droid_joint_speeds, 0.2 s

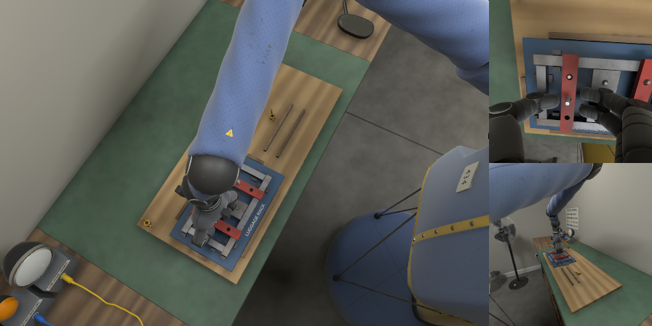R joints 117 5 -114 106 -60 20 -68, 652 154 46, 0 4 -100, -19 -98 -4, 32, tips 0 -29 159, 15 25 161, -15 25 161. Torso joints 545. Base. Camera 470 321 992, 16 -33 -93, -95 -32 -5

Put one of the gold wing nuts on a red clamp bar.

[0.00, 0.00, 0.00, 0.00, 0.00, 0.00, 0.00, 0.79, 0.000, 0.000, 0.000, 0.000, 0.000, 0.000, 0.000, -0.005, -0.002, 0.000, 0.000, 0.000, 0.00]
